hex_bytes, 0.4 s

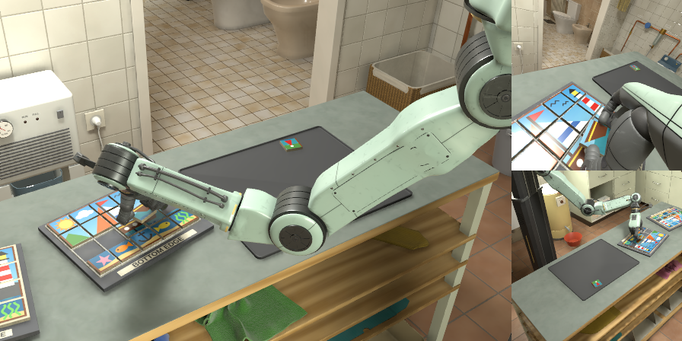R -222 843 1049, -20 97 13, 55 0 84, 25, tips 23 26 129, 22 86 131, 8 54 76, -14 51 68. Base. Camera 891, 2 57 82, 100 -4 0

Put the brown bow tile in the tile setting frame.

88C5028957A17F29CFE99800800800800800800800800800800800800800800800
